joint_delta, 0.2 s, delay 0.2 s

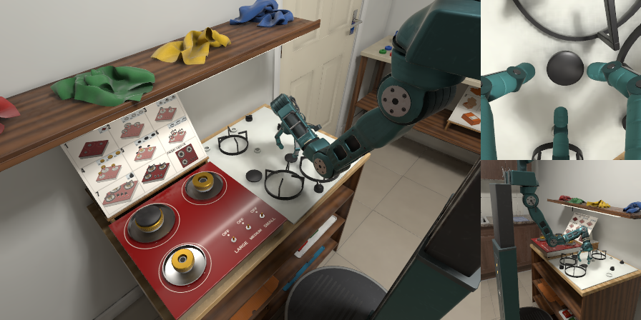R joints 15 22 90 -40 -102 -111, 474 -179 68, 0 1 -100, 12 99 1, 66, tips 0 -41 153, 36 21 153, -35 20 153. Torso joints 702. Base. Camera -42 585 834, 55 -50 -67, -71 -70 -6

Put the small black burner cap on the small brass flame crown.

R492490506493499512499i500500500m501500499 B500500500
